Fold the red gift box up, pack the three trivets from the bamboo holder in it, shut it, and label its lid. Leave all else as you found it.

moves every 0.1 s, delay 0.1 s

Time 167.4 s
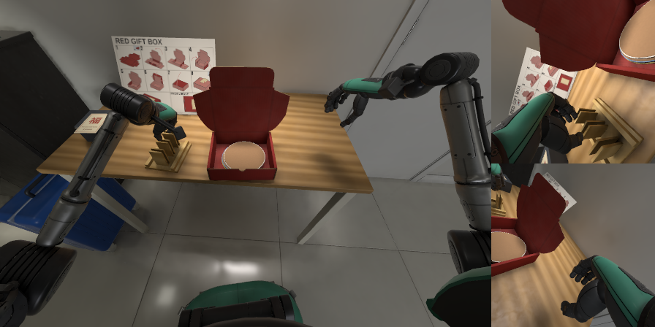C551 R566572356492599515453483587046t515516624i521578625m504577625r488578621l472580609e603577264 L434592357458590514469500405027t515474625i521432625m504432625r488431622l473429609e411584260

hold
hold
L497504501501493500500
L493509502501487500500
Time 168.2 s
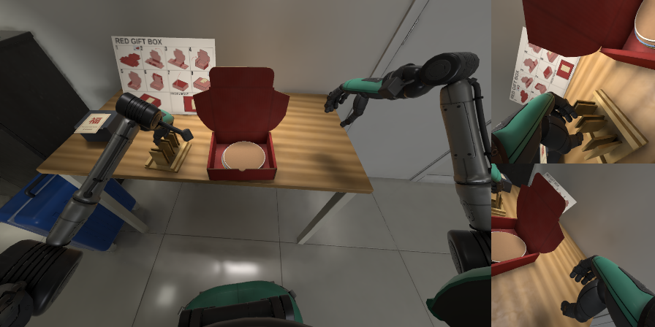C551 R566572356492599515453483587046t515516624i521578625m504577625r488578621l472580609e603577264 L431601358456589508484500401027t515474625i521432625m504432625r488431622l473429609e413586259

L497512500
hold
Lt500494500i500504500m500504500r500505500l500505500
hold
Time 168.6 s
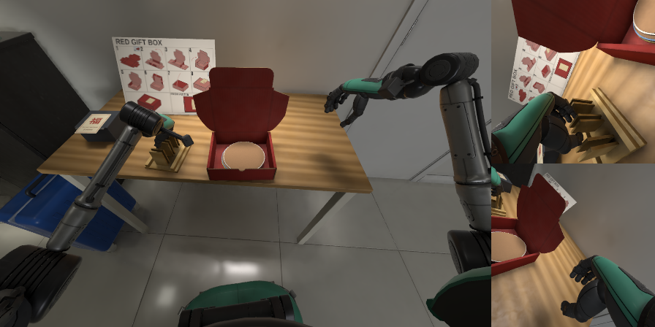C551 R566572356492598515453483587046t515516624i521578625m504577625r488578621l472580609e603577264 L430602358456589509483502401025t515473625i521433625m504433625r488432622l473430609e413587258

Lt500494500i500505500m500504500r500505500l500505500
Lt500495500i500505500m501504501r500505500l500506500
Lt500495500i500505500m500498501r500505500l500506500
Lt500494498i500503499m501500500r500505500
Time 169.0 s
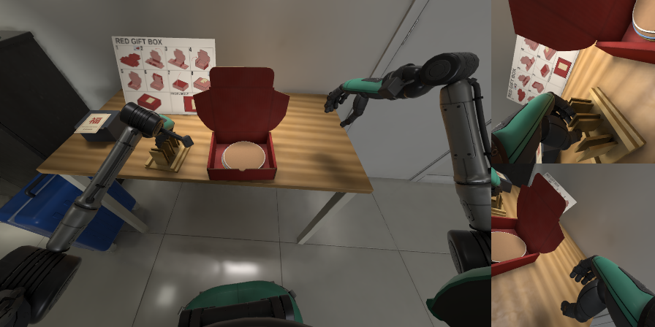C551 R566572356492599515453483587046t515516624i521578625m504577625r488578621l472580609e603577264 L430603358456589509484501401015t515468625i521438626m504438625r488439622l473438610e413587258

Lt502482493i500509496m500504498
Lt504470486i499516493m501507496
Lt504468485i499518493m501509496
Li499518493r500501500l500501500
Lm500510496
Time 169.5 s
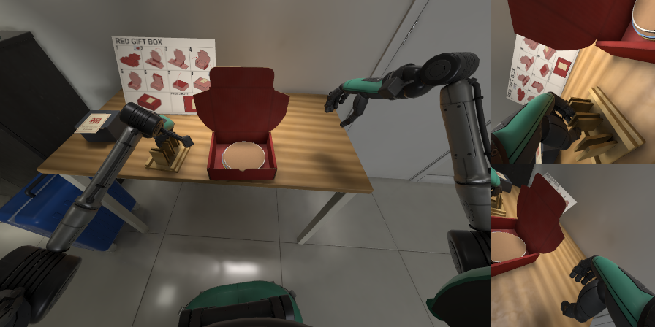C551 R566572356492599515453483587046t515516624i521578625m504577625r488578621l472580609e603577264 L430604358456589508484501401011t515465624i520438625m504438624r488443622l473441609e413587258

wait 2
L499490500499502500500
L497482500499505500500
L492482501500510500500
L489490500500516500500t503473488i500518493m501509496
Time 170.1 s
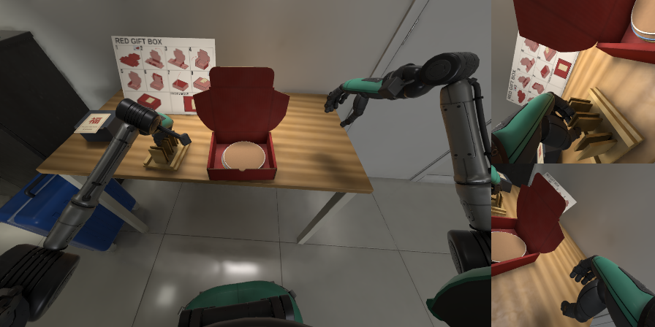C551 R566572356492599515453483587046t515516624i521578625m504577625r488578621l472580609e603577263 L430600358456589509480500402011t516464624i520438625m503438624r488443622l473441609e412586258

L487494500500519500500t503472487i500519493m501510496
L487496500500519500500t503470486
L487498500500519500500
L486498500500519500500i500520492
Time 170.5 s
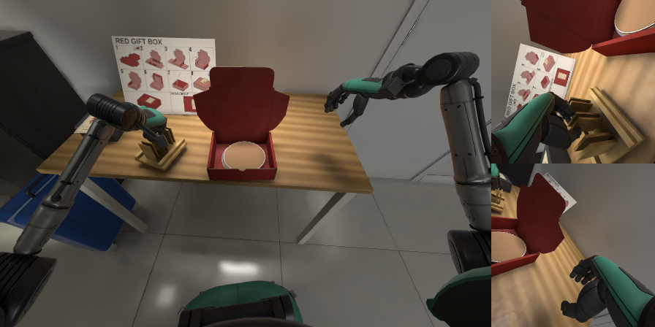C551 R566572356492599515453483587046t515516624i521578625m504577625r488578621l472580609e603577264 L424598359459589520455500411011t516464624i520438625m504438625r488443622l473441609e403582254

L486497500500519500500
L486497500500519499500
L486498500500519499500
L486498501500519500500
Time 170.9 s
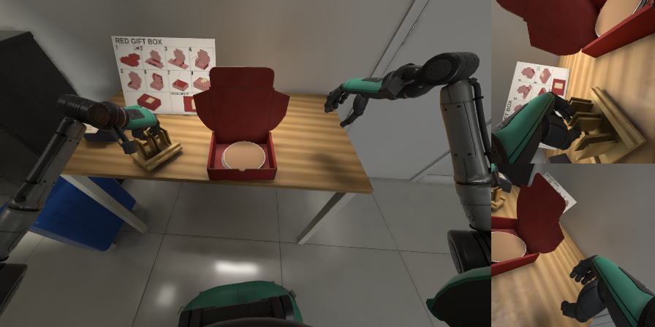C551 R566572356492599515453483587046t515516624i521578625m504577625r488578621l472580609e603577264 L419597359467589531432500427011t516464624i522438625m504437625r488443622l473441609e397579251

L486498501500519500500
L486499500500519500500
L486500500500519500500
L485500501500519500500
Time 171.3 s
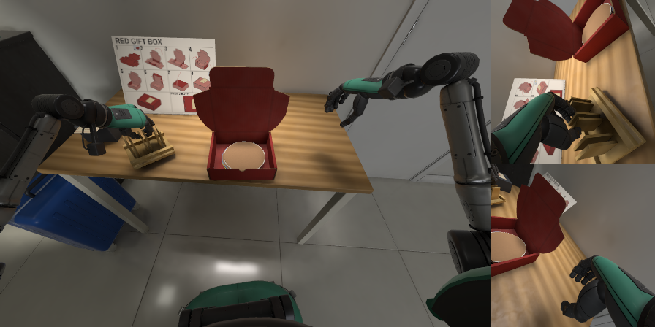C551 R566572356492599515453483587046t515516624i521578625m504577625r488578621l472580609e603577264 L414597360476589539415500448011t516464624i522438625m504437625r488443622l473441609e394575252

L485501502499519500500
L485501501499519500500
L486501501500519500500
L485501501500518500500t502471486m501512495
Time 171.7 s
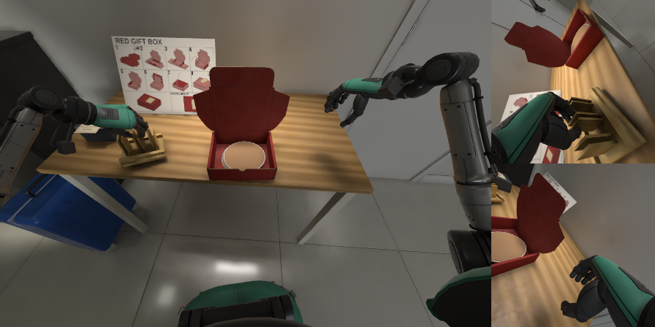C551 R566572356492599515453483587046t515516624i521578625m504577625r488578621l472580609e603577264 L409598361486589543405500469011t516464624i522438625m504437625r488443622l473441609e394572255

L485501502500519500500
L485501502500519500500
L485501502500519500500
L487501502500517500500
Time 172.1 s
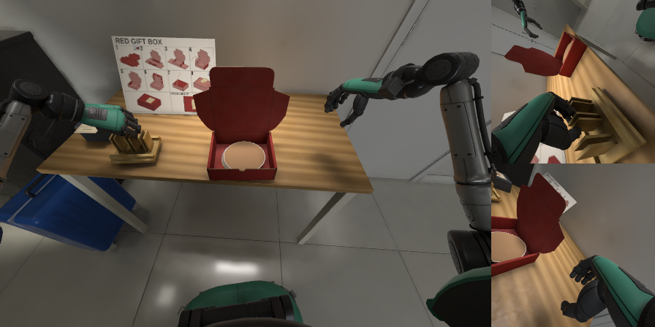C551 R566572356492599515453483587046t515516624i521578625m504577625r488578621l472580609e603577264 L402599362500589546400501499011t516464624i522438625m505437625r488443622l473441609e397565265

L492499501500511501500
hold
hold
hold
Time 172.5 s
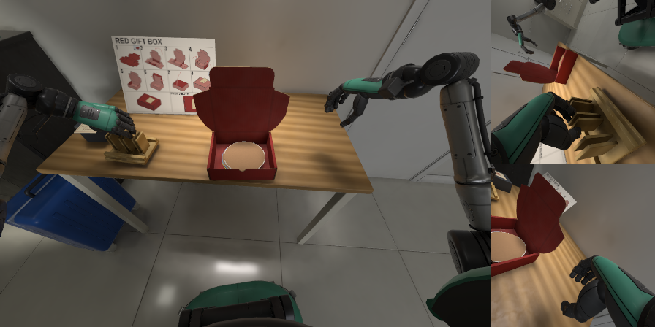C551 R566572356492599515453483587046t515516624i521578625m504577625r488578621l472580609e603577263 L400599362506589545401500513011t516464624i522438625m505437625r488443622l473441609e398561269

L500505503
L500510506
L501512505t503472487
L501510502t502478491i498515495m500509496
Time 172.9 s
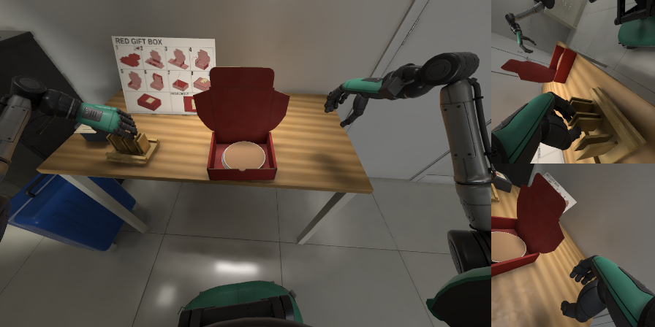C551 R566572356492599515453483587046t515516624i521578625m504577625r488578621l472580609e603577264 L400602364506589545401500512011t516464624i522438625m505437625r488443622l473441609e400560271

L500506499500500500500t501492498i499505499m500503499
L500503499t499500500i500499500m500499500r500499500l500499500
Lt500501500i501499500m500498500r500498500l500498500
Lt500501499i501498500m500497500r500497500l500497500
